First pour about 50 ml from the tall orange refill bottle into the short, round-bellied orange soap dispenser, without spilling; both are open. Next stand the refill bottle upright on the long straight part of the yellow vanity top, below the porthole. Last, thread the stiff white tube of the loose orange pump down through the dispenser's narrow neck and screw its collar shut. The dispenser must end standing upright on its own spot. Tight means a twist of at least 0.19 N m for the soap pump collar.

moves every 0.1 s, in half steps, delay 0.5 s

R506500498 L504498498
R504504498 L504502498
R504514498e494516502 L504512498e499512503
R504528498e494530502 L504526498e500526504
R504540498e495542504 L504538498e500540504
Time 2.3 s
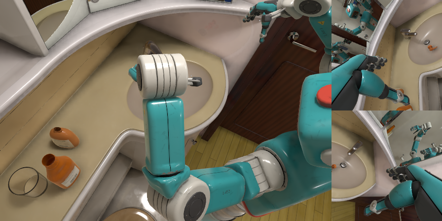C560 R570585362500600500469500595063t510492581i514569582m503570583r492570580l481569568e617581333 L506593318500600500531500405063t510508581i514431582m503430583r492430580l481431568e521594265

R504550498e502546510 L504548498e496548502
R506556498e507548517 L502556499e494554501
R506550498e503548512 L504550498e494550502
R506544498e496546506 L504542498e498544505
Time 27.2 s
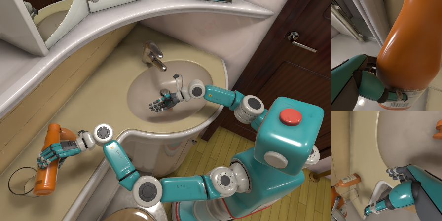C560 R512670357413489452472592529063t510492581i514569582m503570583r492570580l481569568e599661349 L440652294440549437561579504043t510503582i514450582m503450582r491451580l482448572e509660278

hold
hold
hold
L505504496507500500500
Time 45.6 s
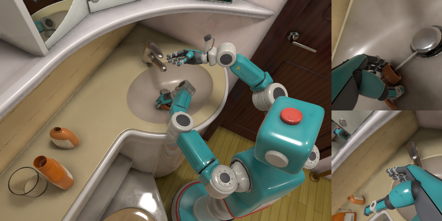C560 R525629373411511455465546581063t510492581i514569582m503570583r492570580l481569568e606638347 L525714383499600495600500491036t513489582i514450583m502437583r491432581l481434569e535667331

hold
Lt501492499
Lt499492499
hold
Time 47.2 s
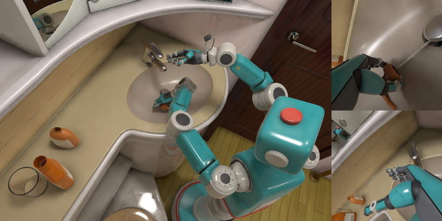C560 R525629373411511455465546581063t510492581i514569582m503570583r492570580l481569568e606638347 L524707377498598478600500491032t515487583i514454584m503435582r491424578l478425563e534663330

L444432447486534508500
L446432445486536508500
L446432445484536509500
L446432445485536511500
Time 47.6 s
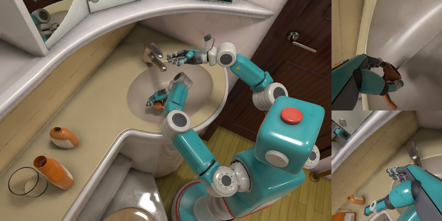C560 R525629373411511455465546581063t510492581i514569582m503570583r492570580l481569568e606638347 L514694370492594468598502481032t515487583i514454584m503435582r491424578l478425563e527655325

L445432444485536511500
L446432443486536508500
L445432444486536508500
L444434447484534509500
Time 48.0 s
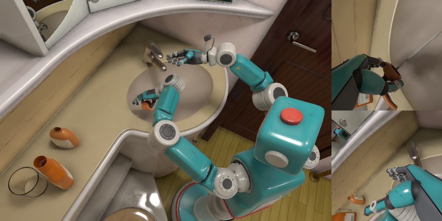C560 R525629373411511455465546581063t510492581i514569582m503570583r492570580l481569568e606638347 L502680359479590462590503457032t515487583i514454584m503435582r491424578l478425563e518648311

L442436448484532512500e494492455
L438438451482528516500
L434440456482522520500
L429442463482518526500
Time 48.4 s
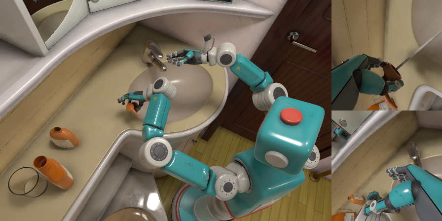C560 R525629373411511455465546581063t510492581i514569582m503570583r492570580l481569568e606638347 L489666348463584461576503435032t515487583i514454584m503435582r491424578l478425563e513646297

L424444466481514528500
L422446467481512528500
L422448467481512528500
L422454467482512530500
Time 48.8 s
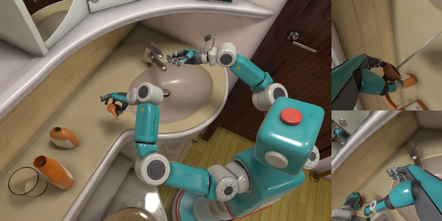C560 R525629373411511455465546581063t510492581i514569582m503570583r492570580l481569568e606638347 L475653338447575460561501421032t515487583i514454584m503435582r491424578l478425563e512645288

L421462469481512531500
L423474469482512530500
L432484470484510526500
L451492476488508521500
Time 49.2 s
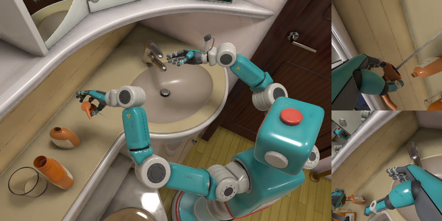C560 R525629373411511455465546581063t510492581i514569582m503570583r492570580l481569568e606638347 L458642332430558457553502415032t515487583i514454584m503435582r491424578l478425563e512644288

L470496482491504514500
L487498489496502508500
hold
hold
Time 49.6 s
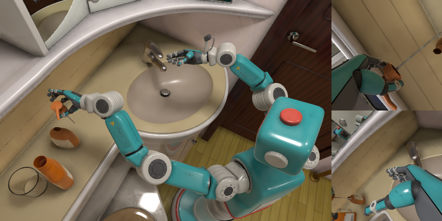C560 R525629373411511455465546581063t510492581i514569582m503570583r492570580l481569568e606638347 L440636326417537458546501411032t515487583i514454584m503435582r491424578l478425563e513643291

hold
hold
hold
L509500499
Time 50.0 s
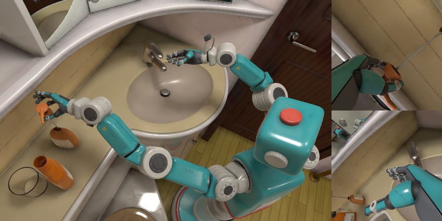C560 R525629373411511455465546581063t510492581i514569582m503570583r492570580l481569568e606638347 L435635324414529458544500410032t515487583i514454584m503435582r491424578l478425563e513643293

L510500500
hold
L508500497
hold
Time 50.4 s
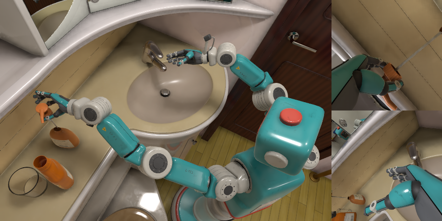C560 R525629373411511455465546581063t510492581i514569582m503570583r492570580l481569568e606638347 L435635324414530458544500410032t515487583i514454584m503435582r491424578l478425563e513643293

hold
L505500496
L502504496499500498500
L499510496
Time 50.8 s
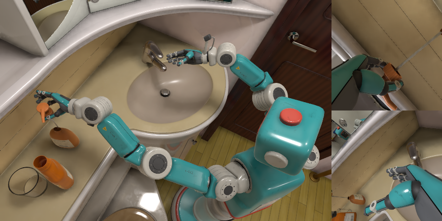C560 R525629373411511455465546581063t510492581i514569582m503570583r492570580l481569568e606638347 L436635324414530458544500410032t515487583i514454584m503435582r491424578l478425563e513643293

L502516496
L505522496
L505530496
L505542496
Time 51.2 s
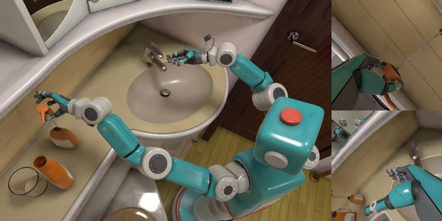C560 R525629373411511455465546581063t510492581i514569582m503570583r492570580l481569568e606638347 L435636324414530458544500410032t515487583i514454584m503435582r491424578l478425563e513643294

L508554497
L508560497e492524476
L505562496
L505554496
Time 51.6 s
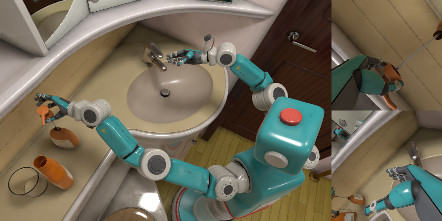C560 R525629373411511455465546581063t510492581i514569582m503570583r492570580l481569568e606638347 L435640324414530458544499410032t515487583i514454584m503435582r491424578l478425563e512646291

L506542498
L506530498
L506520498
L505512496
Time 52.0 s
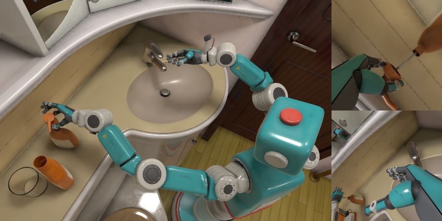C560 R525629373411511455465546581063t510492581i514569582m503570583r492570580l481569568e606638347 L435653324414530458544500410032t515487583i514454584m503435582r491424578l478425563e510651286

L505508496
hold
L503502498
L503500498499500498500
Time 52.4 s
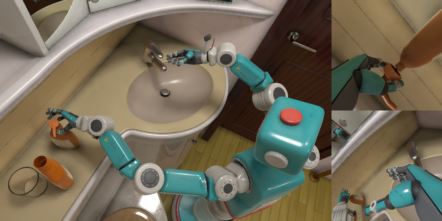C560 R525629373411511455465546581063t510492581i514569582m503570583r492570580l481569568e606638347 L435660324414530458544499410032t515487583i514454584m503435582r491424578l478425563e509654284

L503500498
hold
hold
hold
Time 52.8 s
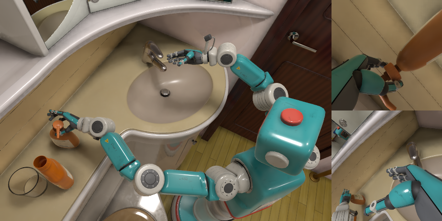C560 R526629373411511455465546581063t510492581i514569582m503570583r492570580l481569568e606638347 L435661324414530458544500410032t514486583i514454584m503435582r491424578l478425563e509655284

Lt501496499i500504499
Lt501500500i500501500
Lt500502500i500498500m500498500
Lt500504500i500496500m500495500
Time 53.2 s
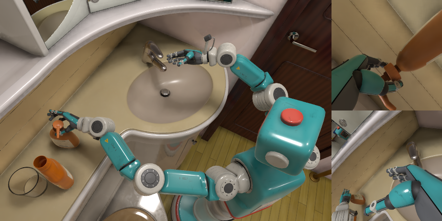C560 R526629373411511455465546581063t510492581i514569582m503570583r492570580l481569568e606638347 L435661324414530458544499410032t514487583i514454584m503435582r491424578l478425563e509655284

Lt499513499i500484498m500495500r500502501l501502501
Lt498520498i500476498r500504501l502504503
Lt498516498i500482498r500504501
Lt498508498r500503501l502503502
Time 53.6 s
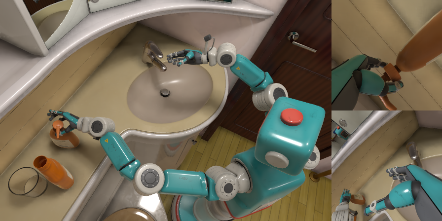C560 R525629373411511455465546581063t510492581i514569582m503570583r492570580l481569568e606638347 L435661324414530458544499410035t514488583i513453584m502435582r491424578l478425563e509655284

Lr500502501l501503502
Li501499500
Lt499500500l501502501
hold
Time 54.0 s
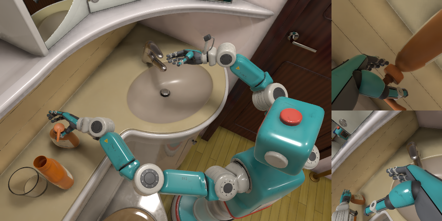C560 R525629373411511455465546581063t510492581i514569582m503570583r492570580l481569568e606638347 L435661324414530458544499410063t512506582i513430582m502430583r491427579l480428565e509655284

L507498500
L514494502l500501501
L525490507
L535486511l500499500
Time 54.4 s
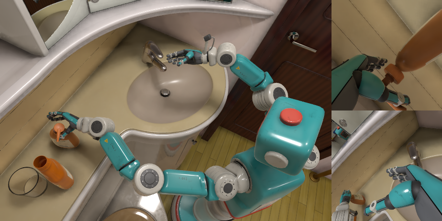C560 R525629373411511455465546581063t510492581i514569582m503570583r492570580l481569568e606638347 L435661324414530458544499410063t510508581i514431582m502430583r491429580l481431567e509655284

L543486516504498502500
L543484516511496502500
L536486516524492502500
L529488513537486503500
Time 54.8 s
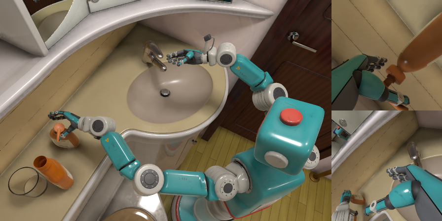C560 R525629373411511455465546581063t510492581i514569582m503570583r492570580l481569568e606638347 L437660325414530458544499410063t510507581i514430582m502430583r491429580l482432568e509655283

L523490511548482505500
L519492509555478505500
L516492508558476505500
L516492508561476505500
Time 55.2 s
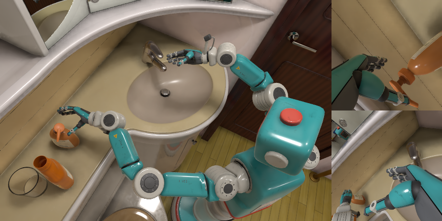C560 R525629373411511455465546581063t510492581i514569582m503570583r492570580l481569568e606638347 L445658328415533458546507412063t510507581i514430582m502430583r491429580l482431567e509655282

L515492507562476507500
L516492505561476505500e502492520
L516494505561478505500e502488523
L516492505561478505500e502494523
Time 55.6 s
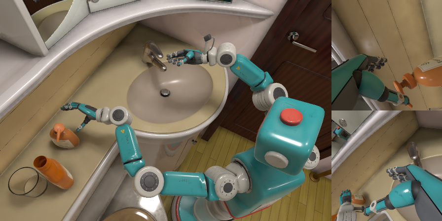C560 R525629373411511455465546581063t510492581i514569582m503570583r492570580l481569568e606638347 L448657331420546460558539428063t510507581i514430582m502430583r491429580l482431567e509655283

L515494504561476505500e503496525
L513498501561476505500
L511502495561476505500
L507506490561476505500
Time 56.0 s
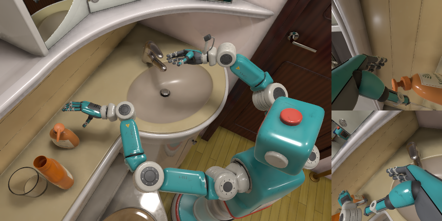C560 R525629373411511455465546581063t510492581i514569582m503570583r492570580l481569568e606638347 L451656333424558470565566463063t510507581i514430582m502430583r491429580l482431567e510654286

L504510482561476505500
L502514476561476505500
L501516474561476505500
L501518474561476505500
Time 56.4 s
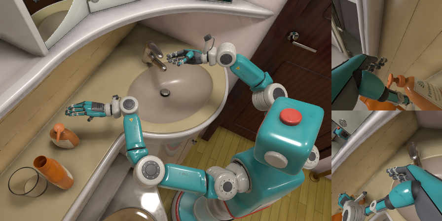C560 R525629373411511455465546581063t510492581i514569582m503570583r492570580l481569568e606638347 L453656334426565484565576505063t510507581i514430582m502430583r491429580l482431567e510654289

L502518476559476507500
L504518475559476507500
L503518473561476505500
L501518474561478505500
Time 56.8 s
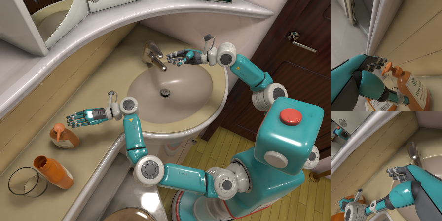C560 R525629373411511455465546581063t510492581i514569582m503570583r492570580l481569568e606638347 L453659330424565500557566548063t510507581i514430582m502430583r491429580l482431567e510656289

L502516476558478505500
L502514479554478506500
L503512483544482506500
L502510486531488502500
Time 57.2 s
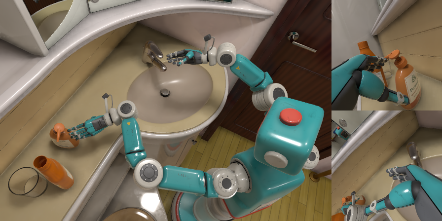C560 R525629373411511455465546581063t510492581i514569582m503570583r492570580l481569568e606638347 L452663326420559514544540580063t510507581i514430582m502430583r491429580l482431567e509658287

L503504490518494502500
hold
hold
hold
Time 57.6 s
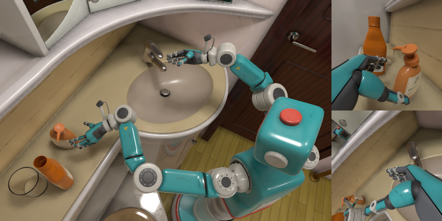C560 R525629373411511455465546581063t510492581i514569582m503570583r492570580l481569568e606638347 L452666322416549522530508595063t510507581i514430582m502430583r491429580l482431567e509659285

hold
hold
L502496499
hold
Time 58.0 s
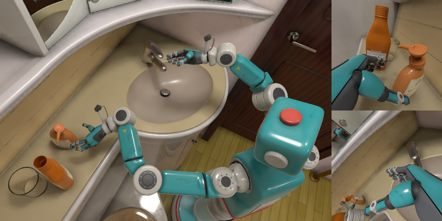C560 R525629373411511455465546581063t510492581i514569582m503570583r492570580l481569568e606638347 L452667321415547524527500596063t510507581i514430582m502430583r491429580l482431567e509660284

hold
hold
L499502498
L493506500501498502500e499496516
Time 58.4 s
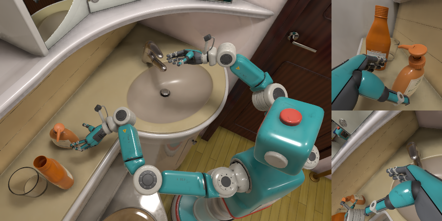C560 R525629373411511455465546581063t510492581i514569582m503570583r492570580l481569568e606638347 L452667321415547524527501596063t510507581i514430582m502430583r491429580l482431567e509660284

L482512503e500496520
L475518503e500500524
L471522504e501504529
L468524503e503504535
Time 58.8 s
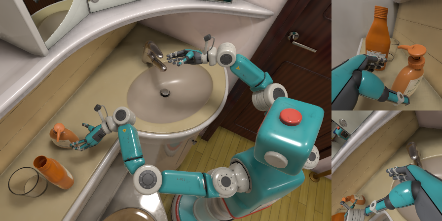C560 R525629373411511455465546581063t510492581i514569582m503570583r492570580l481569568e606638347 L451667321415547524527501596063t510507581i514430582m502430583r491429580l482431567e509660285

L466524505
L466524505
L468524503
L472520503
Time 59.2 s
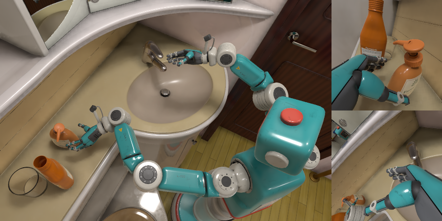C560 R525629373411511455465546581063t510492581i514569582m503570583r492570580l481569568e606638347 L446671322414546523526500597063t510507581i514430582m502430583r491429580l482431567e509659288

L481514501
L492508499
hold
hold
